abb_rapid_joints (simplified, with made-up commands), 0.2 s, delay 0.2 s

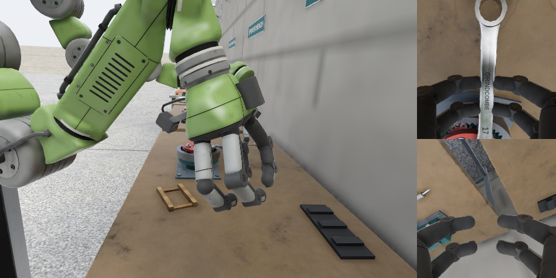R joints 18 19 4 116 117 151 39, 547 -350 198, 40 -14 -91, 48 87 8, 25, tips 18 -21 131, 18 21 130, -18 20 131, -18 -20 131. L joints 5 25 48 21 144 115 -120, 627 242 78, -1 -3 -100, 24 -97 3, 11, tips 19 14 129, 18 -13 129, -18 -14 129, -18 14 130. Torso joints 782. Base. Camera 470 -633 346, 7 96 -26, 100 -6 5
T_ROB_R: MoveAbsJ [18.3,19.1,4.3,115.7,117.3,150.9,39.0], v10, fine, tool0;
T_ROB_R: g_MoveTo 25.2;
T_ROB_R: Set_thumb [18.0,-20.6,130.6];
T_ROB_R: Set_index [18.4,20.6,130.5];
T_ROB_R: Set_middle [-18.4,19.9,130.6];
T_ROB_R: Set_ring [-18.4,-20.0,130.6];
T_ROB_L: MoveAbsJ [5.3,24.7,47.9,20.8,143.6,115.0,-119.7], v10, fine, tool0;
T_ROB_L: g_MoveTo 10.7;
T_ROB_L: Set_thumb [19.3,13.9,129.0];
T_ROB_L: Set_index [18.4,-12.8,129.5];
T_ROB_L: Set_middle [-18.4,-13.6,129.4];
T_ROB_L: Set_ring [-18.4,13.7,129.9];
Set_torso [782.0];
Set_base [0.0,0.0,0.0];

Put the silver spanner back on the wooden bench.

T_ROB_R: MoveAbsJ [18.4,19.1,4.3,115.7,117.5,150.8,39.0], v10, fine, tool0;
T_ROB_R: g_MoveTo 25.3;
T_ROB_R: Set_thumb [18.0,-20.5,130.6];
T_ROB_R: Set_index [18.4,21.2,130.4];
T_ROB_R: Set_middle [-18.4,20.1,130.7];
T_ROB_R: Set_ring [-18.4,-20.2,130.4];
T_ROB_L: MoveAbsJ [5.7,24.4,48.1,21.2,143.4,115.5,-118.1], v20, fine, tool0;
T_ROB_L: g_MoveTo 0.0;
T_ROB_L: Set_thumb [18.2,0.8,121.1];
T_ROB_L: Set_index [17.4,9.7,115.3];
T_ROB_L: Set_middle [-18.4,10.4,112.5];
T_ROB_L: Set_ring [-18.4,-10.4,114.6];
Set_base [0.1,0.0,0.0];
